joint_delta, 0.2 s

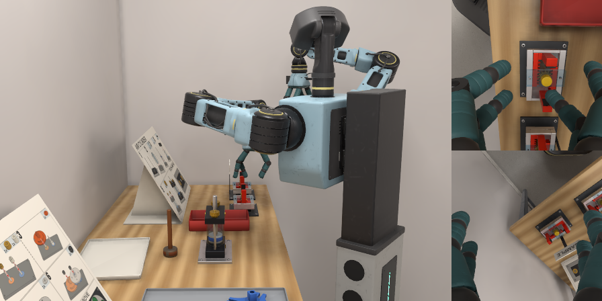R joints 14 120 14 117 -50 100 120, 332 -341 343, 0 0 -100, 0 100 0, 112, tips 19 -66 131, 19 66 131, -19 66 131, -19 -66 131. L joints 98 -2 -96 89 -76 91 130, 344 -80 140, -10 13 -99, 77 64 1, 73, tips 18 66 131, 19 -24 131, -19 -24 131, -19 29 132. Torso joints 711. Base. Camera -570 1173 522, 63 -76 -19, -77 -64 -1

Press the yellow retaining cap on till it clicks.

R498500500499499499499500 L534550537577539529532501t500500500i500501500m500500500r500503499 B500500500
